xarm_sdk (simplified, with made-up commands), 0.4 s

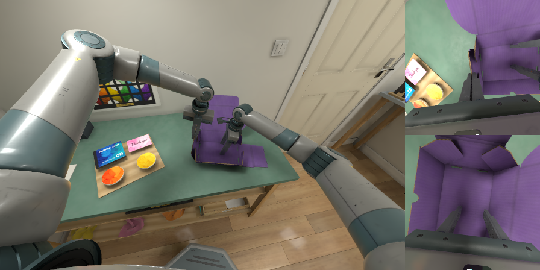R 663 -23 17, -1 25 -97, 100 4 0, 67. L 626 128 126, -1 17 -99, 5 -98 -17, 2. Base. Head 9 46. Camera 134 11 657, 69 10 -72, 15 -99 0
right.set_servo_cartesian([662.7, -22.8, 17.3, 179.9, -14.4, 92.6])
right.set_gripper_position(443)
left.set_servo_cartesian([626.3, 127.6, 125.9, -170.1, 0.1, 3.1])
left.set_gripper_position(13)
base.move(0.0, 0.0, 0.0)
head.move(8.6, 45.8)

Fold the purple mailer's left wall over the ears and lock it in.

right.set_servo_cartesian([661.9, -20.9, 7.7, 179.6, -14.7, 92.5])
left.set_servo_cartesian([626.5, 146.0, 130.2, -174.5, 0.2, 3.1])
left.set_gripper_position(160)
base.move(0.0, -0.2, 0.0)
head.move(8.5, 45.8)
